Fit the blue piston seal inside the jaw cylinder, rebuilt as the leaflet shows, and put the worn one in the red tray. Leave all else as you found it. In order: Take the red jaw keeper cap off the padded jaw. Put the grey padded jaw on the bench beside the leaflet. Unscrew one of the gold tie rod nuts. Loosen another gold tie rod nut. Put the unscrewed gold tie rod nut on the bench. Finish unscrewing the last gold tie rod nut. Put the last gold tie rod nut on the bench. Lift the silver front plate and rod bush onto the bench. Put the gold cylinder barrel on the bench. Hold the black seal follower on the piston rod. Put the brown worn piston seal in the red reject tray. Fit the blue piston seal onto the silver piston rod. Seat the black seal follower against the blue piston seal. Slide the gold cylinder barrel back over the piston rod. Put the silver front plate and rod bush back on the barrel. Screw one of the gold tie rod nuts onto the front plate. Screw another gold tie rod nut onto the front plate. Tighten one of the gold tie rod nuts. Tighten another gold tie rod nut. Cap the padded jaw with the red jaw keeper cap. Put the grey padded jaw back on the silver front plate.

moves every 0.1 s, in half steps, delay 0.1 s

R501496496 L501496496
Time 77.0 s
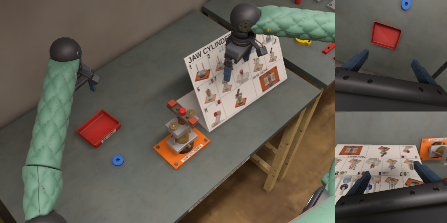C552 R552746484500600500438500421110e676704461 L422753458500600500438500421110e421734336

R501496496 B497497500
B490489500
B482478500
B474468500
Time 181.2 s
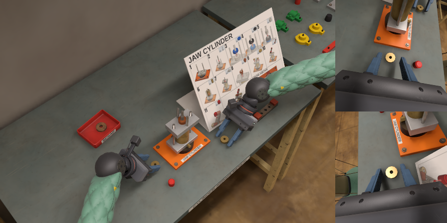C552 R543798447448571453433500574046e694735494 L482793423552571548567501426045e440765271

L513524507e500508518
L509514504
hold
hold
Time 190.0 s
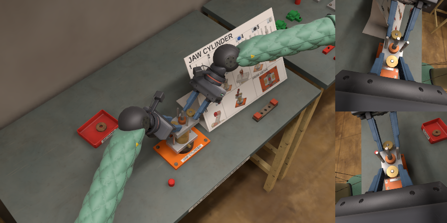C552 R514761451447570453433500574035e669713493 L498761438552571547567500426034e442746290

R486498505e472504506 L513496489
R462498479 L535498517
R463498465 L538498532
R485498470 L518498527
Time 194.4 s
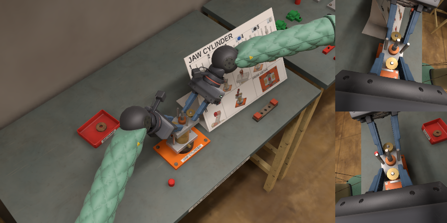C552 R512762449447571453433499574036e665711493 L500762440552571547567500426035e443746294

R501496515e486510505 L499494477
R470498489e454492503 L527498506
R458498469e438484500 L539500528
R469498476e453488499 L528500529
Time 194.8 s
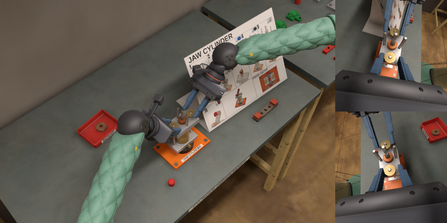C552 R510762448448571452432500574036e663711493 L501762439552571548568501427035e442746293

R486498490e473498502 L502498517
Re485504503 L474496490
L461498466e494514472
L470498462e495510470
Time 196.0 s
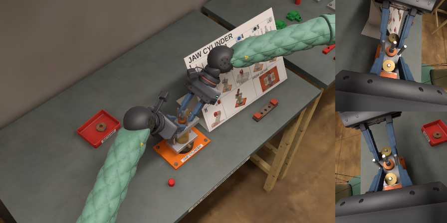C552 R508762447448570452433500574035e662710493 L503762441552571548568501426035e443745294

R519496490
R535496506
R543496529
R526496527
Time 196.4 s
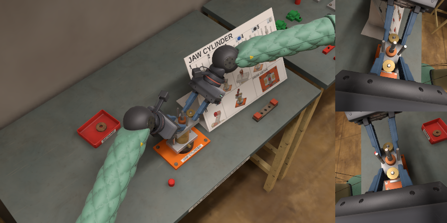C552 R512762449447570453433500574035e666711493 L503762441552571548567501426035e443745294

R499496514
R470496489e450496504
R459498466e438488502
R474502463e455488500
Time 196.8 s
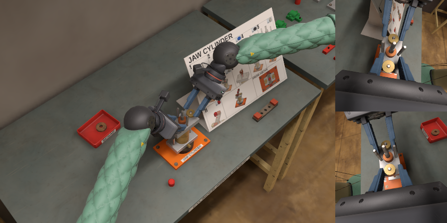C552 R511761450448571452432500574035e667712493 L503762441552571548568501426036e443745294

R502498476e487500501
R530496505e517518506
R543496529e533528508
R530496530e515522508
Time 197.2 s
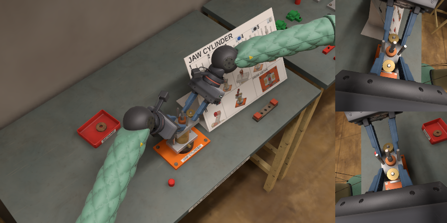C552 R512762449448571453433500574036e665711493 L503762441552571548567501426035e443745294

R502496517e484510506
R474494490e454490501
R459498466e436482499
R472498462e453488499
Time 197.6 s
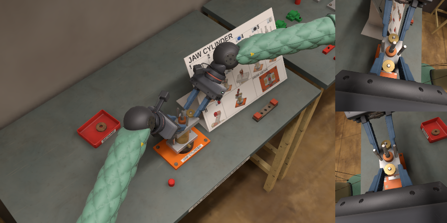C552 R511762450448570452432500574035e667712493 L503762441551571548568501426036e443745294

R501498478
R532496505
R544494529
R530496530
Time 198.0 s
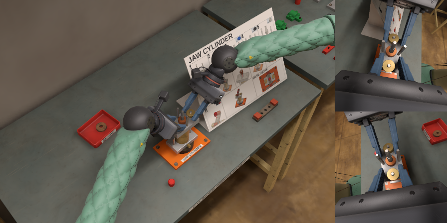C552 R512762448447571453433499574036e665711493 L503762441552571548567501426035e443745294

R504496517
R472496489
R457498465
R464500471
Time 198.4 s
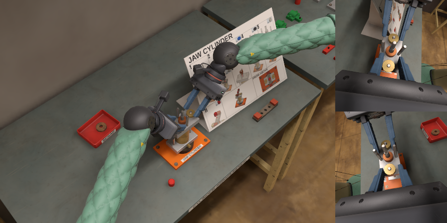C552 R510762449448571452432500574035e664710493 L503762441551571548568501426036e443745294

hold
R493498496
hold
hold
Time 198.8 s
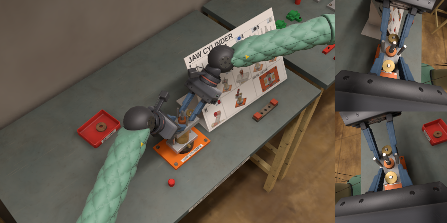C552 R509762447448571452432500574035e662709493 L503762441551571548568501426035e443745294

R504498493
R515498489e501510504
R532496505e521522507
R543496527e533528508
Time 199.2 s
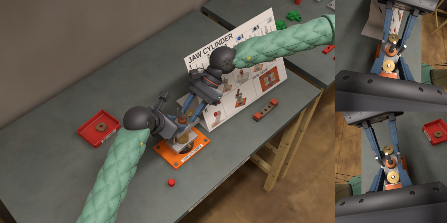C552 R511762447447570452433500574036e665710493 L503762441552571548567501426035e443745294

R531496532e519524509
R502494519
R474496490
R457498463
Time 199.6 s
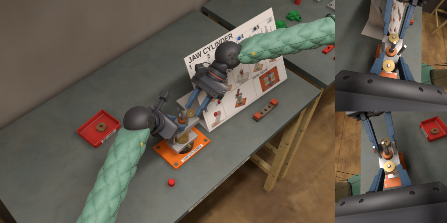C552 R513762451448570452432500574035e667712494 L503762441551571548568501426036e443744294

R472496462
R500498475
R530498505
R543496529
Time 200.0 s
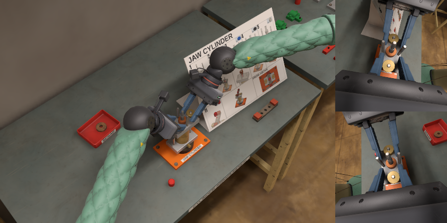C552 R511762447447571452433499574036e665710493 L503762441552571548567501426035e443744294

R531496532
R507492522
R475494492e454496503
R457498465e434486501
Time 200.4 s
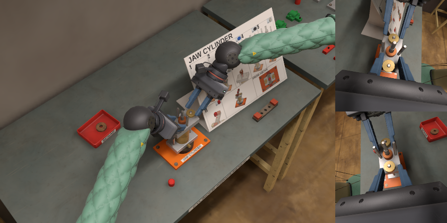C552 R512762451447570452432500574035e667712493 L503762441551571548568501426036e443744294

R466498471e447488500
R481498485e469496501
Re481504504
hold
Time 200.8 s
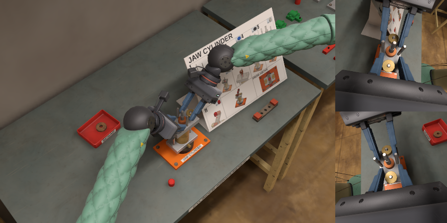C552 R509762447449571452432501573035e662710493 L503762441551571548568501426035e443745294

hold
R504498491
R513498487
R530496505
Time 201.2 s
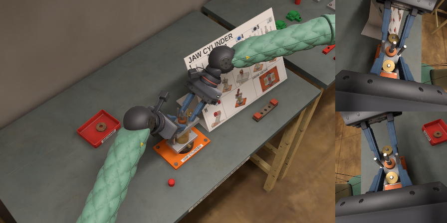C552 R509762446448571452432500574034e662710493 L503762441552571548568501426035e443745294

R541496528
R530496530
R502494519
R472494489
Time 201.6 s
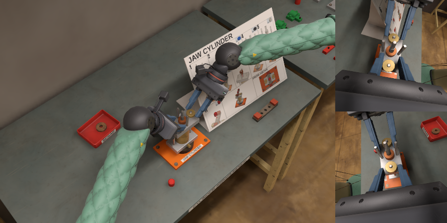C552 R514762452447570452433500574034e669712493 L503762441551571548568501426035e443744294

R459498464e436486501
R474498463
R501500478
R530496505
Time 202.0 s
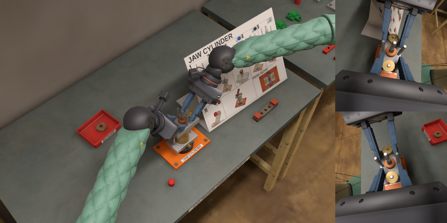C552 R509762447448571452432500574034e663710493 L503762441552571548567501426035e443744294

R543496527
R538496523
hold
R509494498
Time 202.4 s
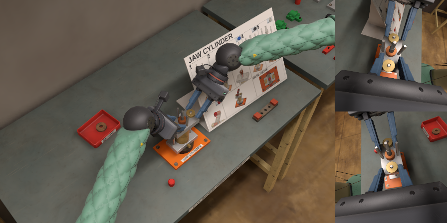C552 R514762451447570452433499574035e669712493 L503762441551571548568501426035e443744294

hold
L503496495
L497496503
L488496505
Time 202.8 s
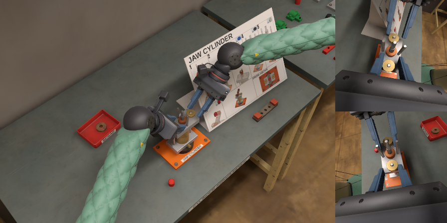C552 R516761451447570453433499574035e671712493 L503762441551571548568501426035e443744294

R499500494 L470498489
R497500495 L459498466
R491500502 L472498462
R482500506 L498498475
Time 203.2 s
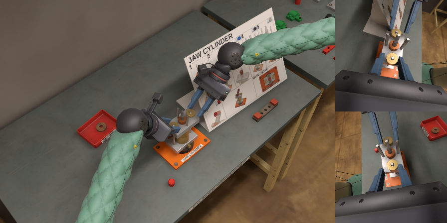C552 R516761451447570453433499574034e670712493 L498762438552571548567500426034e442746291

R470498489 L530498505
R463498466 L542498531e507492547
R477498466 L529500532
R500498475 L504498517
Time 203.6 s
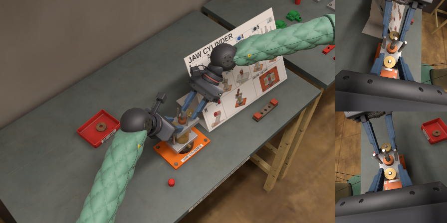C552 R510762448448571452432500574034e664710493 L502762440552571548568500426034e442745292

R526496502 L474496490
R541496528e535530510 L461496466
R528496529e518528510 L472496462
R504494519 L500496475
